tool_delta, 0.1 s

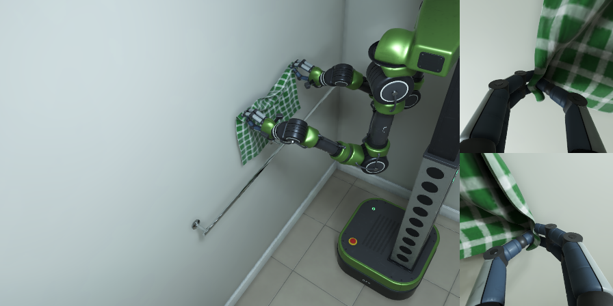R 110 986 1358, -76 -18 62, 14 -98 -11, 0, tips 0 -9 143, 12 3 144, -12 4 145. L -113 986 1082, -76 -20 61, -16 98 12, 0, tips 0 7 143, 12 -5 145, -12 -6 145. Camera 2309, -13 74 66, 98 18 0

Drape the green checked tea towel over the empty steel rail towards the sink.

R573499502504501500500t500514493i500489494m500488494 L426502503495500499500t500486492i500511494m500513494
